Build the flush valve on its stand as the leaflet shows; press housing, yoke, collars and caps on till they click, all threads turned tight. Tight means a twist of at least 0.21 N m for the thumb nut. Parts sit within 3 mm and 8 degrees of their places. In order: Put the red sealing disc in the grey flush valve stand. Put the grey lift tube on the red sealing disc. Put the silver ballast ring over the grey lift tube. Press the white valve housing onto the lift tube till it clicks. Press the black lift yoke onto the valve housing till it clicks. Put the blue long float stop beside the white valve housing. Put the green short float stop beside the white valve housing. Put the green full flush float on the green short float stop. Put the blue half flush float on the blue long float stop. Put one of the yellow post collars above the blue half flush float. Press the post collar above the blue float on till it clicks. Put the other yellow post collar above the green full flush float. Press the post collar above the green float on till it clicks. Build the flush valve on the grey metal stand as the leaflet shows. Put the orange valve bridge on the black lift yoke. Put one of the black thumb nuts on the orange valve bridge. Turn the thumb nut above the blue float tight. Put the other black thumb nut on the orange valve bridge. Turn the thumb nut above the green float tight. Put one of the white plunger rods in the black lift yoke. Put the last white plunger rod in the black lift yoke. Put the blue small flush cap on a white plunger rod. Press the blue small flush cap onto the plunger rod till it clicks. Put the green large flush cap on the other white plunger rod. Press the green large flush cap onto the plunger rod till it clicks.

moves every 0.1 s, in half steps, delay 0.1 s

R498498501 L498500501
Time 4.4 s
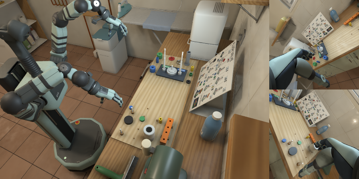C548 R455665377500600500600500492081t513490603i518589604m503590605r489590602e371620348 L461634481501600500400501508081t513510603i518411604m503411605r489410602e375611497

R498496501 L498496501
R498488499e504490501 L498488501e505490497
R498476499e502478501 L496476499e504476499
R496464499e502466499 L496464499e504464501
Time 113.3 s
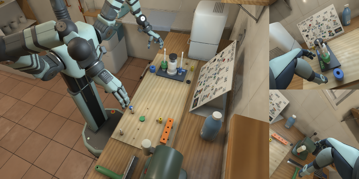C548 R473616346499600500581500441081t513490603i518589604m503590605r489590602e386572364 L517677498492593463403500523070t512502605i520420605m505420605r491466555e481572508

L485536475498538499500e549542498
L487536473498536499500e540538506
L489536474500536500500
L488536476500536500500
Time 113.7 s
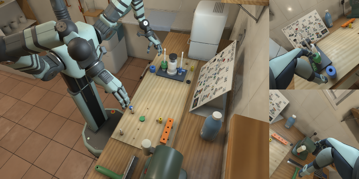C548 R473616346499600500581501441081t513490603i518589604m503590605r489590602e386572364 L515685492482593467413501548070t512502605i520420605m505420605r491466555e490580509

L490538478500538500500e528534512
L492540479500538500500e525536514
L495540482500536500500
L496542486500530500500
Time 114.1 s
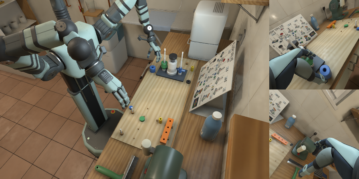C548 R473616346499600500581500441081t513490603i518589604m503590605r489590602e386572364 L513692488475593472427501568070t512502605i520420605m505420605r491466555e494586511

L497544491500522500500
L495532494500514500500
L497514497
hold
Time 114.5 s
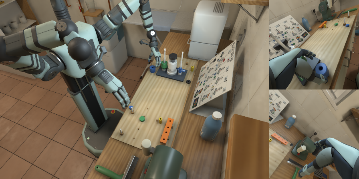C548 R473616346499600500581501441081t513490603i518589604m503590605r489590602e386572365 L513700487471593476438501578070t512502605i520420605m505420605r491466555e499594512

hold
hold
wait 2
L496498499
L496498499
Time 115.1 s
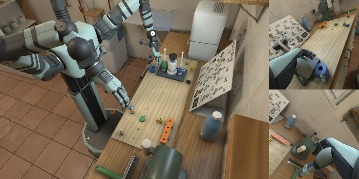C548 R473616346499600500581500441081t513490603i518589604m503590605r489590602e386572364 L513700486471593476437501578070t512502605i520420605m505420605r491466555e499594512

hold
hold
L496514501t500499500i500502500m500502500
L496528501t500496500i500505500m500505500
L498534501m500505500
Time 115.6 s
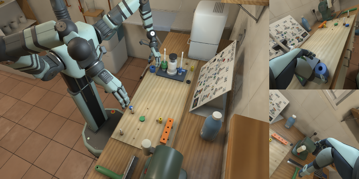C548 R473616346499600500581500441081t513490603i518589604m503590605r489590602e386572365 L513701486471593476437501578070t512502605i520420605m505420605r491466555e500595512

L498532499t500496500i500504500m500505500
L496526499t500496500i500505500m500505500
L496516499499500498500t500496500m500505500
L498510499t500496500i500505500m500505500
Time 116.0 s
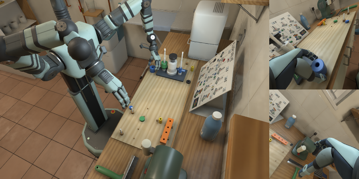C548 R473616346499600500581501441081t513490603i518589604m503590605r489590602e386572364 L513708486471593476437500578059t513497605i520426605m505426605r491466555e502601514

L498506499t500496500i500505500m500505500
Lt500496500i500505500m500505500
L496500501t500496500i500505500m500505500
Lt500496500i500505500m500505500
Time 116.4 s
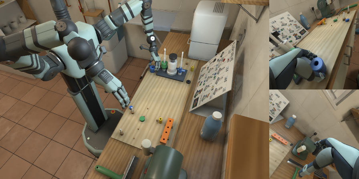C548 R473616346499600500581500441081t513490603i518589604m503590605r489590602e386572364 L513710486472593475437501578048t513493605i520432605m505432605r491466555e503603515

Lt500496500i500505500m500505500
L498498499t500496500i500505500m500505500
Lt500496500i500506500m500505500
Lt500501500i500503500m501500500
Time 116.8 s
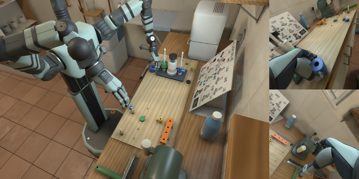C548 R473616346499600500581500441081t513490603i518589604m503590605r489590602e386572365 L513710486472593475437501578039t513489605i520437605m505437605r491466555e503603515

Lt501492499i499503499m500503499
Lt501483497i499506498m500506498r500500498
Lt502476495i499509498m499510497
L496494499i499510498r500500497
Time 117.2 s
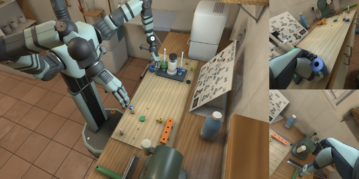C548 R473616346499600500581501441081t513490603i518589604m503590605r489590602e386572365 L513710486472593476437501578037t513488604i520439605m505439605r491466555e503603515

L496476499t502478495i499512497m500512496
L498456499r500500498
L498436499501502498500t501478495r500500498
L497422497500506500500i499512498m499511497r500500498
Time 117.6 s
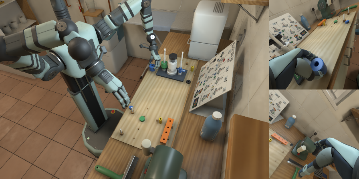C548 R473616346499600500581501441081t513490603i518589604m503590605r489590602e386572365 L513706486472593475437501578035t513487604i520439605m506439605r491466552e501599513

L495408494500508500500
L498398491500508500500r500499498
L502394486500510500500
L508396481500510500500
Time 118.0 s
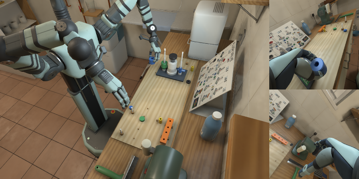C548 R473616346499600500581501441081t513490603i518589604m503590605r489590602e386572365 L513687485471593477441502581035t512487604i520439606m505439605r491466550e493584508

L517400472500510500500r500499498
L529408465499508502500
L550422458498508501500
L565440455498510499500
